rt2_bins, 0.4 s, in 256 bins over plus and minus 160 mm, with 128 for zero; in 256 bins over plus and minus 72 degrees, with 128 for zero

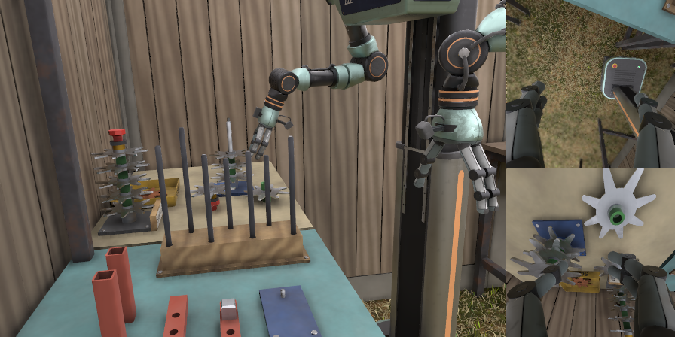R 328 -288 157, 39 -17 -91, 25 97 -8, 59, tips 0 -42 146, 12 33 147, -12 33 147. L 202 363 188, 0 0 -100, 0 -100 0, 126, tips 0 75 145, 12 -74 147, -12 -74 147. Base. Camera 755 866 422, -33 -91 -25, -93 36 -5

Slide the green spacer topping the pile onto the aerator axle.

0 117 158 101 134 129 150 172 128 133 128 128 124 128 128 124 128 128 128 128 128 128 128 0 128 128 128 128 128 128 128 128 128 128 128 128
